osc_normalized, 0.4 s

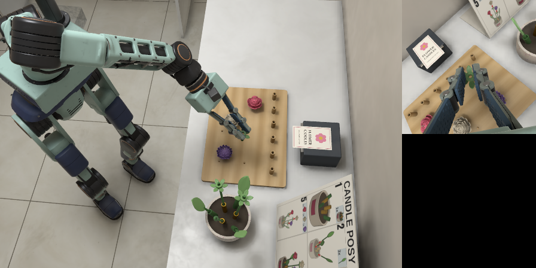R 602 196 172, 69 8 -72, 3 -100 -9, 17. Camera 916 -268 1162, -35 34 -87, 78 62 -7

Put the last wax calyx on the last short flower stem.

[0.091, -0.508, 0.255, 0.089, 0.039, -0.302, 0.82]
